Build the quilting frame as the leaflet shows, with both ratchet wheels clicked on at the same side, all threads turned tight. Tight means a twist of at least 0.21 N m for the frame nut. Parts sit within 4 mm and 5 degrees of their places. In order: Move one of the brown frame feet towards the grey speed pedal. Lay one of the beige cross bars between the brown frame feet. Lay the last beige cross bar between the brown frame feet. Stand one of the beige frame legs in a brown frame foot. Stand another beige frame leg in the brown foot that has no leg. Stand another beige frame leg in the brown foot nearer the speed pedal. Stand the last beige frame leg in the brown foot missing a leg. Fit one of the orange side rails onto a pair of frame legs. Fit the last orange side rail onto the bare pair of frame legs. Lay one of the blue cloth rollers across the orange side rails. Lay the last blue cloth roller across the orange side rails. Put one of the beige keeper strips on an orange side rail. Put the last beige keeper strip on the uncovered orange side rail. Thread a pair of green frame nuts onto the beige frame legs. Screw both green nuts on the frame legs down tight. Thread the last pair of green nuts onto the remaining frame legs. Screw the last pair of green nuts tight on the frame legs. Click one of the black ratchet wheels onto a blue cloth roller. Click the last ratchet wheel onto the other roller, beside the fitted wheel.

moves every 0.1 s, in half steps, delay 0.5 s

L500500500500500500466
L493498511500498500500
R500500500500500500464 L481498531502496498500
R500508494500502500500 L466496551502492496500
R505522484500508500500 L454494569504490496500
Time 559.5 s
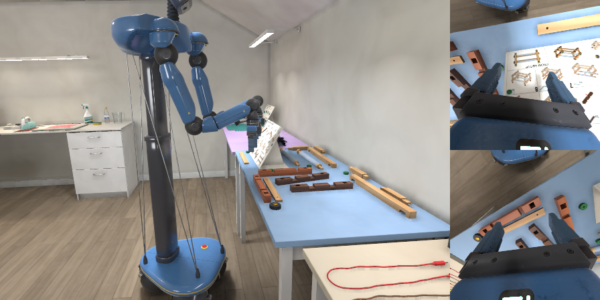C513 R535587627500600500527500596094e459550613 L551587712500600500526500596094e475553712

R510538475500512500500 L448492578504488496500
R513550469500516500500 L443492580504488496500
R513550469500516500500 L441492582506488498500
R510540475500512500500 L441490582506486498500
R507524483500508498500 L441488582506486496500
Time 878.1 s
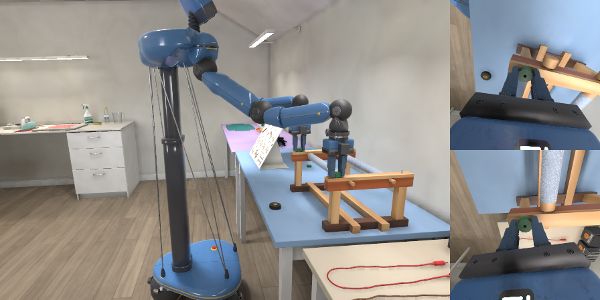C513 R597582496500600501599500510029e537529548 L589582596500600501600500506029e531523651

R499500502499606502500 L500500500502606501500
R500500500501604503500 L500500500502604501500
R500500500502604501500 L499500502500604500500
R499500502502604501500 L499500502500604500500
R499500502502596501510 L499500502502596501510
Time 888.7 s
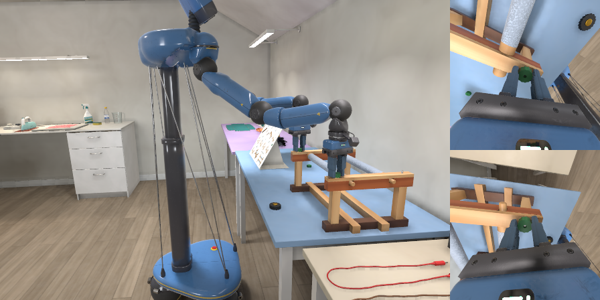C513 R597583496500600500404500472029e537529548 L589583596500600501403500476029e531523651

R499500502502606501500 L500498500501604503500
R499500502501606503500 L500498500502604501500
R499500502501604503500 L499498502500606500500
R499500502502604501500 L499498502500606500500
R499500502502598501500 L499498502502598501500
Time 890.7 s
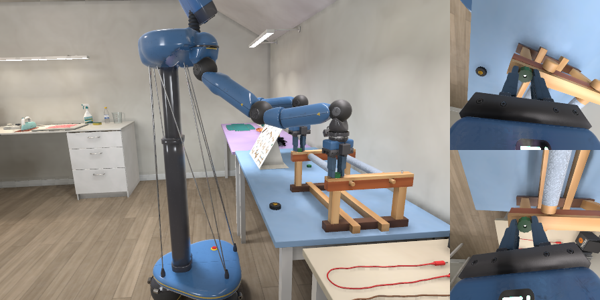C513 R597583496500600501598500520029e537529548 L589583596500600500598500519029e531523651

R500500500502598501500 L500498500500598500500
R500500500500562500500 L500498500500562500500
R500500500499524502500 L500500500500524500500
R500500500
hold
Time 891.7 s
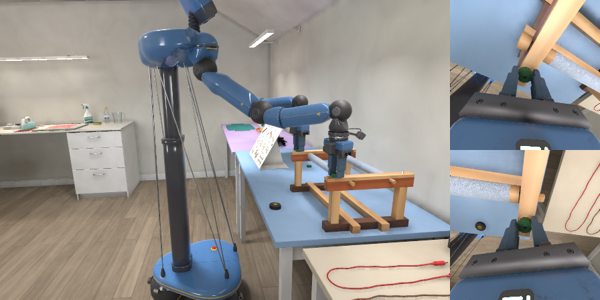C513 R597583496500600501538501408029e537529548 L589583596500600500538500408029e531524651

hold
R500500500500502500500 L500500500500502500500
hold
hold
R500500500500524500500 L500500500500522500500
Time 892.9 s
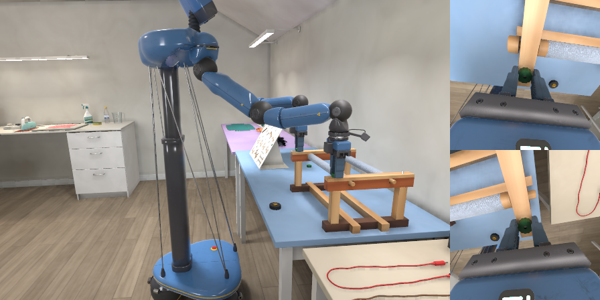C513 R598583497500600500502500400029e537529548 L589583596500600500500500400029e531523651

hold
hold
hold
hold
hold
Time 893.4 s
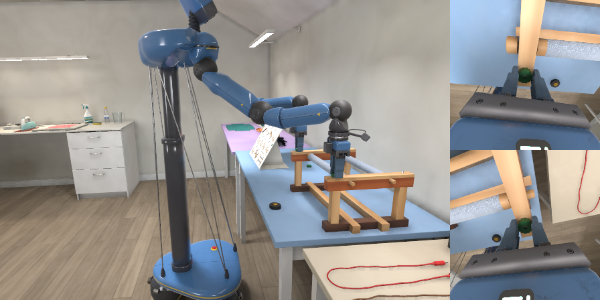C513 R598583496501600500500500400029e537529548 L589583596501600500498500400029e530524651

hold
L498496499500502500500
R496500500502504501512 L500492500
L500474500
R497496501500502500500 L500456500500498500519
R496476500 L507456509499488497500
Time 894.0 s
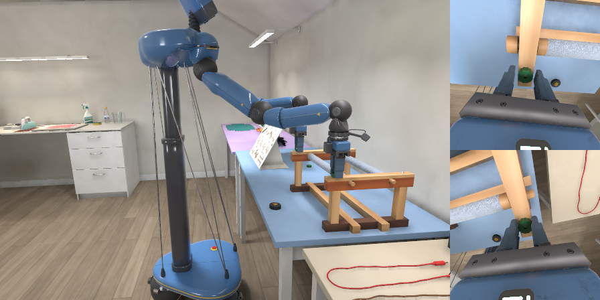C513 R598583496501600500500500400029e537529548 L589583597500600500497500400041e530524651

R497454501498500499521 L512464523495478496500
R495448513494494493500 L516472533492472494500
R487454529489488485500 L520474541492470492500
R479464545486486481500 L519478547492470492500
R472472555484486480500 L518480549492470492500
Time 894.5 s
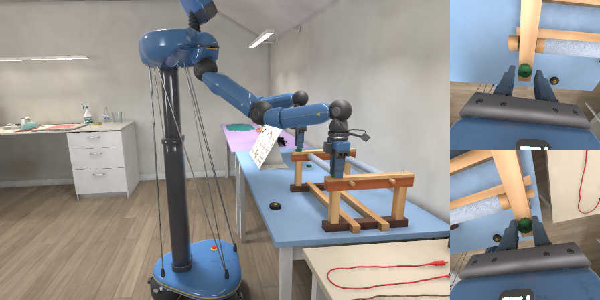C513 R597582497501600501499501400038e536530548 L589577596501600500498500400041e531524651

R471480553486486481500 L519484552492468492500
R475486544490488487500 L521486559491466492500
R484492528494492493500 L521488563491466492500
L522488566492468492500
R501500503 L523488569493468491500
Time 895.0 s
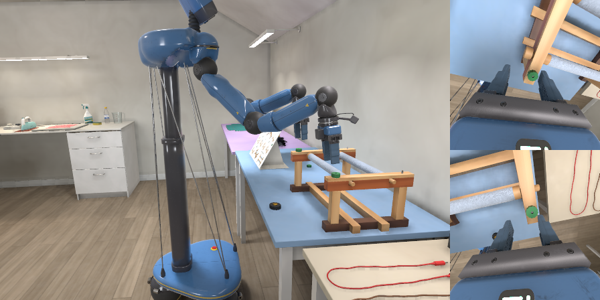C513 R594570503513599492507491401052e531541554 L594569607508599494525492404060e530532658

L522490570491466490500
L518490571491466492500
L517488572491468492500
L515488576491468492500
L513490577491468492500
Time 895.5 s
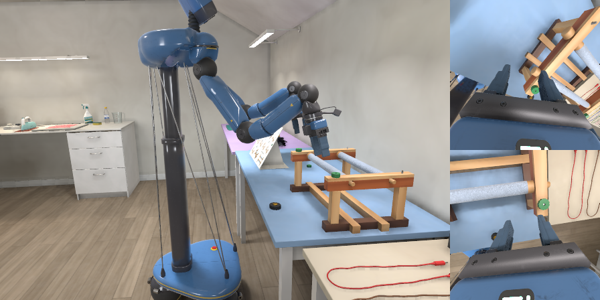C513 R589567511522597487513483402052e523552562 L600565624519598490553481417060e529542668

L511490576493468491500
L511490576493466491500
L508488577491466492500
L506488579491466492500
L501488579491466492500
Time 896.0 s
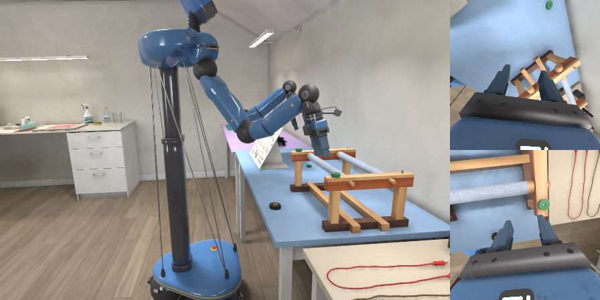C513 R589568511522597487513484402052e523552562 L605562644531594488574469440060e527549679

L497488579491468492500
L491488581492468492500
L487486581492466492500
L483488582492466492500
L476490581492466494500
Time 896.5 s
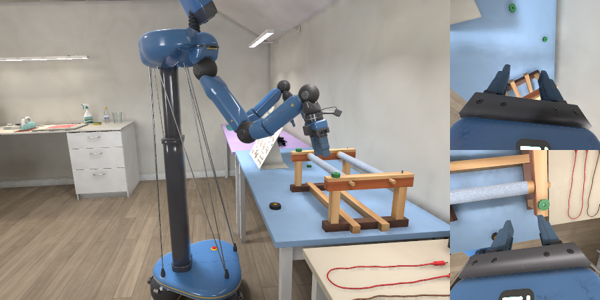C513 R589568511522597487513484402052e523552562 L608559666542590492585458470060e523555689

L470490581492466494500
L463492582492466494500
L457498581492466494500
L450504581493466497500
L442510580492466499500
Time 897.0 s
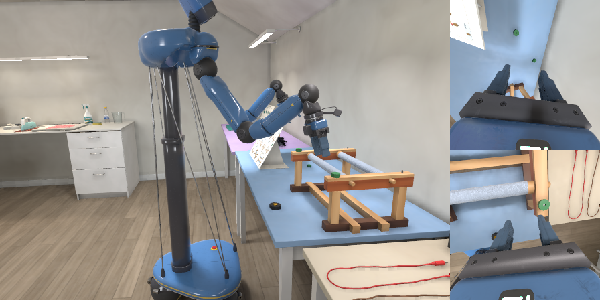C513 R589568511522597487513484402052e523552562 L604556689550587499587450502060e518560698

L437514577492466499500
L433520576492466499500
L428524576492466499500
L425526574493466501500
L422526571493466501500
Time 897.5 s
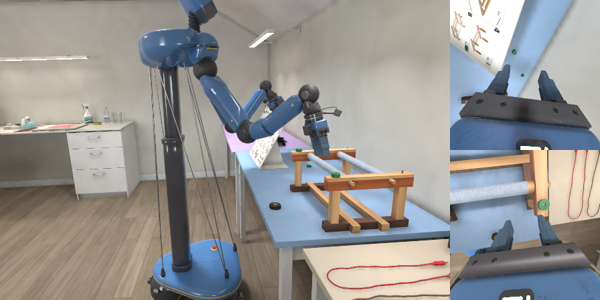C513 R589568511522597487513484402052e523552562 L592556711553584509578448534060e509565706

L419528568492466503500
L418528565492466503500
L419526563492466503500
L417526562491464505500
L415528562491464505500
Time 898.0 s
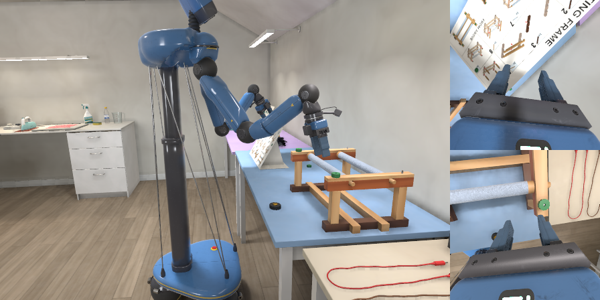C513 R589568511522597487513484402052e523552562 L573562733549585519562451561060e493571711

L414530559491466505500
L413530556491466505500
L414528555493466506500
L414528555493466506500
L414530553491466505500
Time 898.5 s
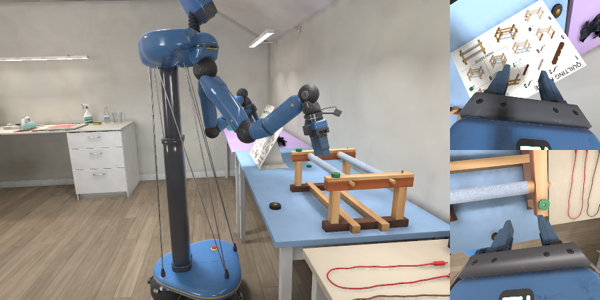C513 R589568511522597487513484402052e523552562 L549569750539588526539459582060e477573709

L413530552491466505500
L413530550493464506500
L412530549492464508500
L412530549491466507500
L412530547491466505500
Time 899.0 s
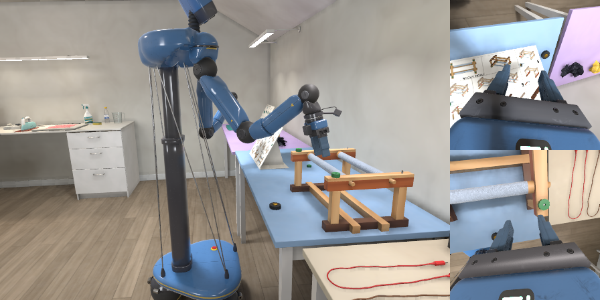C513 R589568511522597487513484402052e523552562 L525577766527592529511467594060e468573703

L412530547493466506500
L413528546493466506500
L417528543494468504500
L429524535494472504500
L443516526495478502500
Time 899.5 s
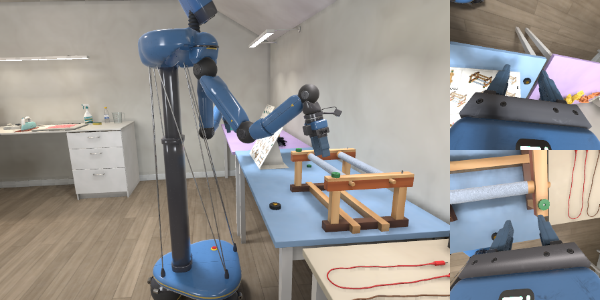C513 R589568511522597487513484402052e523552562 L501586779513595527481476595060e469573700

L465508516497488501500
L487504505499496502500
L499500502
hold
hold
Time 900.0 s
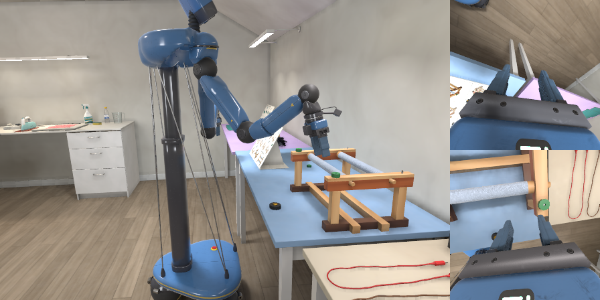C513 R589568511522597487513484402052e523552562 L479593789503597523454481587060e471573705

L500500500
B500500501
B502499507
B505499518
B508500530
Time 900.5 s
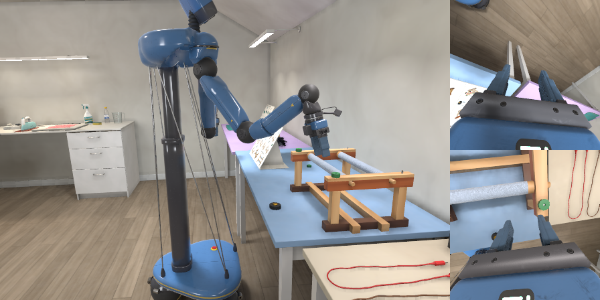C513 R589568511522597487513484402052e523552562 L476594791501598522451481585060e471573707

B511500540
B514500550
B516500558
B517500564
B518500570
B519500574
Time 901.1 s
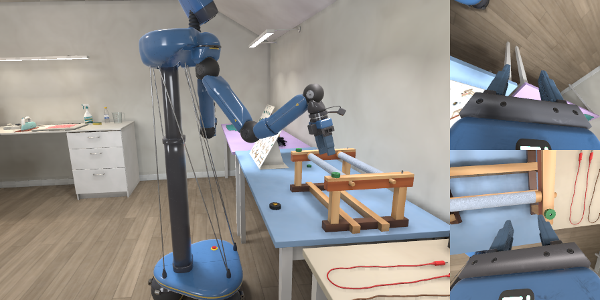C513 R598567518523597488518484403052e530552566 L471594791500597522447481583060e470573708

B520500576
B521500576
B520500575
B519500572
B518500567
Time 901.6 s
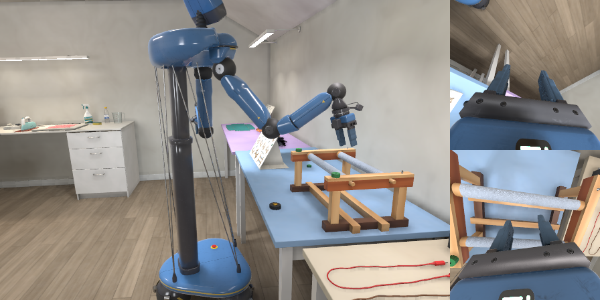C513 R634568556525597493539484410052e556552586 L448594793495597522429481568060e466573711

B516500560
B514500553
B512500545
B509500534
B506500523
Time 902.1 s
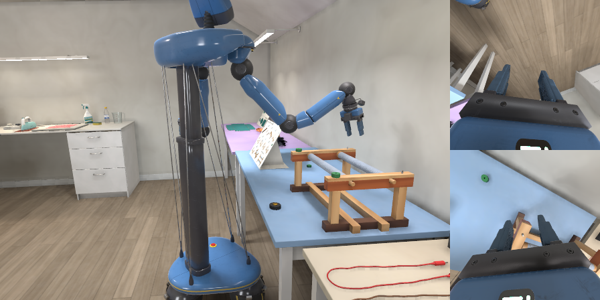C513 R665568613525597501564484425052e582552620 L419594786489598519413481545060e460573713

B503500512
R498498496502500499500
hold
hold
hold
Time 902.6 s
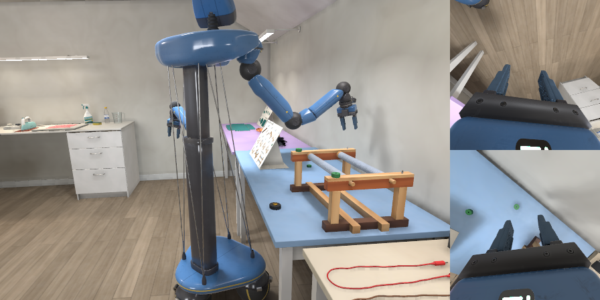C513 R676568655525597505577484438052e593552645 L401594778486598517406481528060e455573714

hold
hold
R500504500 L500504500
R499516498e500516500 L499516498e500516500
R499532498e500534500 L499532498e500534500
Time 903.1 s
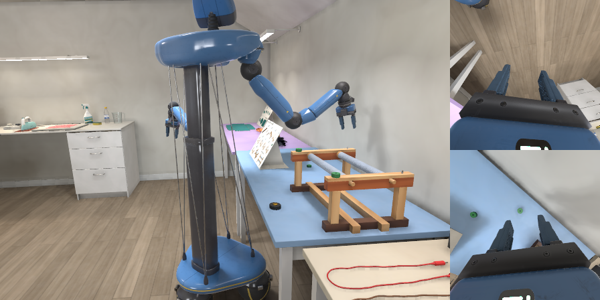C513 R676567659525597507578484440052e593552648 L399594776485597517405481526060e454573714

R500546500e498544501 L500546500e502542499
R501548502e497544499 L501548502e503542497
R501546502e498542501 L501544502e502540499
R500540500e500540500 L500540500e500540500
R499534498e502538499 L499536498e498540501
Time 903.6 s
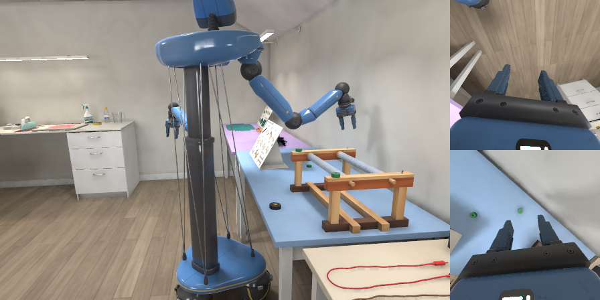C513 R676569659525597507578484440052e593553648 L399596776485597517405481526060e455574713

R499522498e504534500 L499524498e496538506
hold
hold
hold
hold
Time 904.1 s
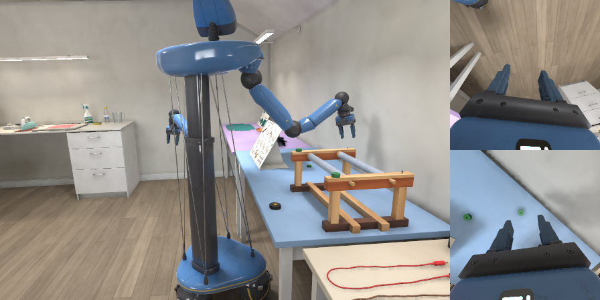C513 R676582659525597507578484440052e593565648 L399608777485598517405481526060e455586713

L500500500
R500508500499500503500
R497528499499498507500
R494552496496498510500
R493576494495496515500
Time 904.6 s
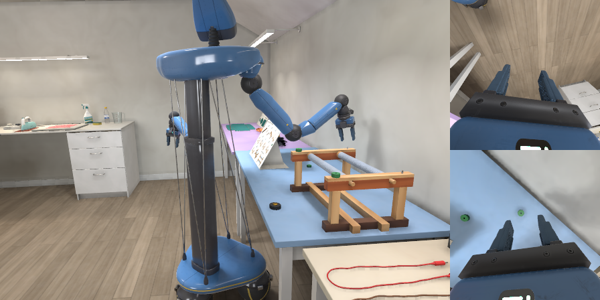C513 R676585659525597507578484440052e594569648 L399611776485598517405481526060e454591714

R493592494495496519500
R494594491494496522500
R497582493495496519500
R502562495495498515500
R505540496497500510500
